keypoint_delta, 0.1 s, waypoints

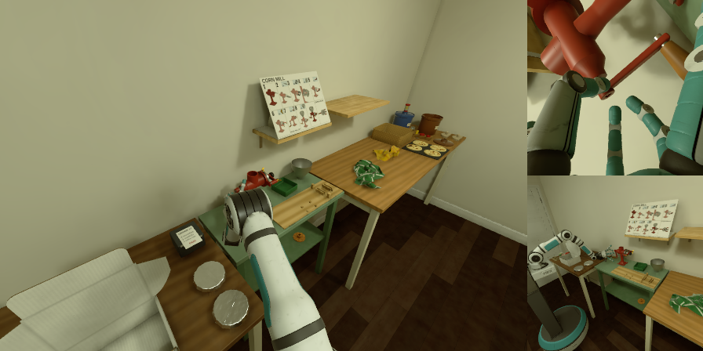R -139 685 879, -5 -4 100, -99 -9 -5, 31, tips 0 -24 147, 113 -36 129, 14 19 147, -14 18 146, -112 -37 129. Base. Head -32 32. Camera 821, 0 53 85, 100 0 0

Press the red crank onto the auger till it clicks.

R467490502557509484550508508i500500500m500500500r499500500l500500500 B500500500 E502500
